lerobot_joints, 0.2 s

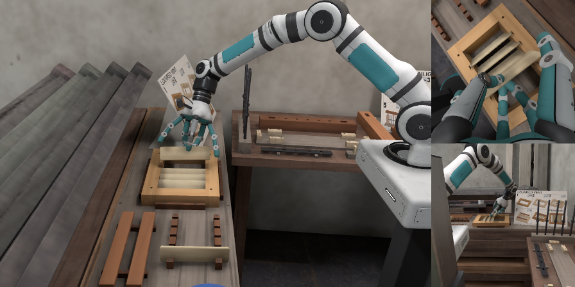R joints 30 46 79 37 65 44, 664 -195 911, 21 50 -84, 1 -86 -51, 4, tips 0 -9 146, 89 -29 145, 6 9 147, -7 9 147, -90 -29 145. Torso joints 640. Camera 619 901 1446, -3 -90 -43, -100 2 4
{"j1.pos": 30.3, "j2.pos": 46.2, "j3.pos": 78.8, "j4.pos": 36.7, "j5.pos": 64.8, "j6.pos": 43.6, "grip.pos": 3, "thumb_x.pos": 0.0, "thumb_y.pos": -9.3, "thumb_z.pos": 146.4, "index_x.pos": 89.2, "index_y.pos": -29.0, "index_z.pos": 145.0, "middle_x.pos": 6.0, "middle_y.pos": 8.6, "middle_z.pos": 146.6, "ring_x.pos": -6.6, "ring_y.pos": 8.5, "ring_z.pos": 146.6, "little_x.pos": -89.6, "little_y.pos": -29.0, "little_z.pos": 145.2, "t1.pos": 639.7}

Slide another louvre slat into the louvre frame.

{"j1.pos": 33.8, "j2.pos": 52.4, "j3.pos": 69.7, "j4.pos": 37.0, "j5.pos": 71.3, "j6.pos": 43.1, "grip.pos": 0, "thumb_x.pos": 0.0, "thumb_y.pos": 3.4, "thumb_z.pos": 138.6, "index_x.pos": 88.8, "index_y.pos": -28.8, "index_z.pos": 145.1, "middle_x.pos": -1.4, "middle_y.pos": -1.3, "middle_z.pos": 139.6, "ring_x.pos": -0.5, "ring_y.pos": -0.5, "ring_z.pos": 140.6, "little_x.pos": -89.2, "little_y.pos": -28.8, "little_z.pos": 145.3, "t1.pos": 639.7}
